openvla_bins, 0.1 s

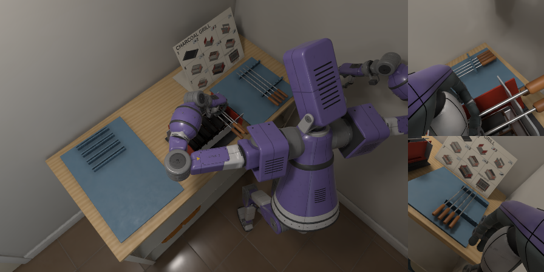R 616 -237 1222, -1 46 89, -76 -58 29, 28, tips 15 25 124, 23 69 125, 6 68 125, -10 40 66. L 80 -110 1256, 16 49 86, -73 64 -23, 0, tips 17 -38 106, 19 -51 108, 6 -45 64, -10 -43 56. Base. Camera 1222, 1 -46 -89

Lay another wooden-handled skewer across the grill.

128 128 128 128 128 128 74 128 128 128 128 128 128 128 128 128 128 128 128 122 134 128 129 130 127 0 128 128 128 128 128 128 128 128 128 128 128 128 128 128 128
